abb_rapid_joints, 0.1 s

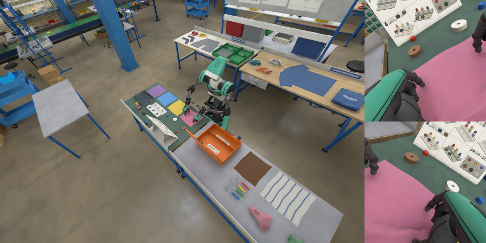R joints 43 30 -38 108 28 -78 43, 557 -84 21, -1 18 -98, 100 8 1, 41, tips 15 8 124, 15 85 125, 7 44 75, -10 40 66, -21 39 59. L joints 36 23 -29 109 22 -82 36, 554 91 19, 0 -17 -98, -100 6 -1, 53, tips 15 0 124, 15 -93 125, 6 -43 74, -10 -40 66, -21 -39 60. Torso joints 199. Base. Camera 1425 1088 1656, -34 -53 -78, -75 65 -12
T_ROB_R: MoveAbsJ [43.2,29.8,-38.5,107.9,28.0,-77.9,43.4], vmax, fine, tool0;
T_ROB_R: g_MoveTo 41.0;
T_ROB_R: Set_thumb [15.3,8.4,124.2];
T_ROB_R: Set_index [15.1,85.2,125.5];
T_ROB_R: Set_middle [6.6,43.6,74.7];
T_ROB_R: Set_ring [-9.8,40.2,65.8];
T_ROB_R: Set_little [-21.5,39.2,59.5];
T_ROB_L: MoveAbsJ [36.1,22.5,-29.2,108.8,21.8,-81.6,35.6], vmax, fine, tool0;
T_ROB_L: g_MoveTo 52.7;
T_ROB_L: Set_thumb [15.3,-0.2,124.0];
T_ROB_L: Set_index [15.3,-92.8,124.9];
T_ROB_L: Set_middle [5.8,-43.0,74.4];
T_ROB_L: Set_ring [-9.9,-40.1,66.3];
T_ROB_L: Set_little [-21.3,-39.0,59.7];
Set_torso [198.7];
Set_base [0.0,0.0,0.0];

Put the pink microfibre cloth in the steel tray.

T_ROB_R: MoveAbsJ [42.6,29.6,-38.7,106.9,27.8,-77.0,43.2], vmax, fine, tool0;
T_ROB_R: g_MoveTo 41.6;
T_ROB_R: Set_thumb [14.8,7.7,124.3];
T_ROB_R: Set_index [14.6,85.9,124.9];
T_ROB_R: Set_middle [6.6,43.6,74.8];
T_ROB_R: Set_little [-21.1,39.1,58.8];
T_ROB_L: MoveAbsJ [36.2,22.1,-29.4,107.7,22.1,-81.6,35.4], vmax, fine, tool0;
T_ROB_L: g_MoveTo 52.9;
T_ROB_L: Set_thumb [15.2,0.1,123.9];
T_ROB_L: Set_index [15.4,-92.9,124.9];
T_ROB_L: Set_middle [5.8,-43.0,74.5];
T_ROB_L: Set_ring [-9.9,-40.1,66.4];
T_ROB_L: Set_little [-20.6,-39.1,59.8];
Set_base [0.0,0.1,0.0];
